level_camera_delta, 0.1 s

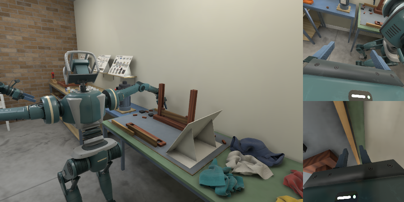R 166 545 1677, 41 91 -11, 72 -24 65, 35. L -882 335 1168, 66 51 55, 64 1 -77, 110. Base. Camera 620, 1 26 96, 100 -3 0

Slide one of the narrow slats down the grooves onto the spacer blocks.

R501507499 L500500500
